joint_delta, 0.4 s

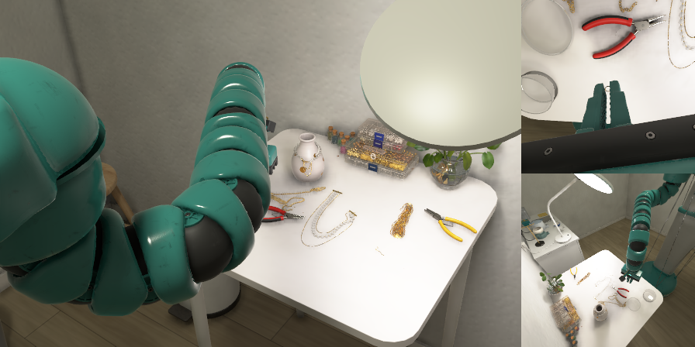R joints 32 32 -34 -1 4 -29 18, 693 16 96, 0 -1 -100, 31 -95 1, 7. Torso joints 616. Camera -101 -640 819, 66 52 -54, 59 -81 -6

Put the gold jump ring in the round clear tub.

R402493506496485508650498
